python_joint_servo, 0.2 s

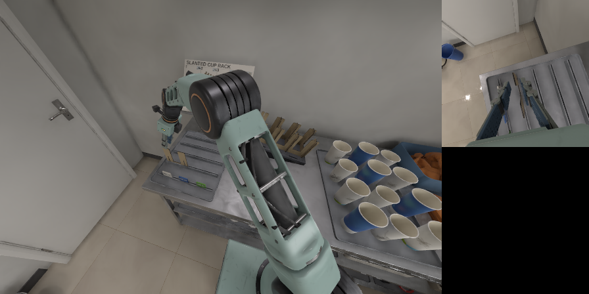R joints -52 45 -1 74 20 45 -49, 416 569 1044, 2 37 -93, 100 -3 1, 27. Torso joints 434. Base. Head 17 47. Camera -4 158 1570, 65 20 -73, 29 -96 0
arm.servo_j([-0.899, 0.779, -0.024, 1.290, 0.341, 0.790, -0.861])
arm.gripper.move(0.027)
torso.move(0.434)
base.move(0.000, 0.000, 0.000)
head.move(0.297, 0.819)

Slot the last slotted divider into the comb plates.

arm.servo_j([-0.900, 0.778, -0.021, 1.293, 0.343, 0.785, -0.862])
